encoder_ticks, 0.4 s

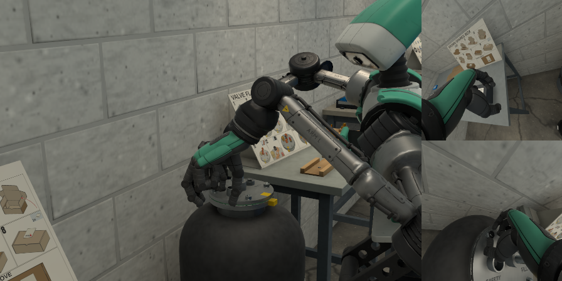R joints 113 30 -123 104 -117 77 -61, 536 -141 31, 0 1 -100, 77 -63 0, 12, tips 17 28 106, 17 67 107, 6 43 74, -10 40 66, -21 40 59. L joints 136 114 -97 137 81 -91 31, 339 399 231, 0 -1 -100, -99 -17 1, 44, tips 15 -17 125, 24 -76 125, 6 -77 125, -10 -40 66, -22 -39 60. Torso joints 250. Base. Camera 52 1200 567, 33 -91 -26, -94 -34 -3
3338,2393,645,3227,718,2929,1353,12,17,28,106,17,67,107,6,43,74,-10,40,66,-21,40,59,3601,3343,949,3606,2975,1015,2405,44,15,-17,125,24,-76,125,6,-77,125,-10,-40,66,-22,-39,60,250,0,0,2048

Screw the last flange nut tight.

3337,2393,646,3225,720,2931,1356,6,17,33,106,17,62,107,6,43,75,-10,40,66,-21,39,59,3601,3343,949,3606,2975,1016,2405,44,15,-17,125,24,-76,125,6,-77,125,-10,-40,67,-21,-40,59,250,0,0,2048
